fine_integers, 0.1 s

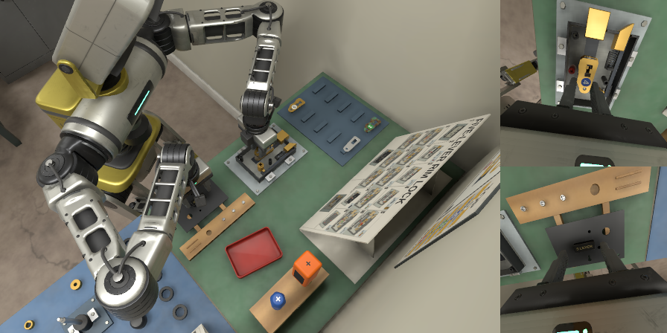R 249 -106 51, 0 0 -100, -49 -87 0, 61. L 366 82 45, 0 -1 -100, 84 -55 1, 26. Base. Camera 551 -396 896, -20 43 -88, 95 31 -6
24924,-10622,5118,-30359,7997,-57,6094,36588,8221,4505,27563,14924,-33,2609,0,0,0

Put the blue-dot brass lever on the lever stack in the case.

24927,-10623,5121,-30359,7997,-58,6094,36587,8220,4205,27564,14923,-31,2113,-1,-2,-1
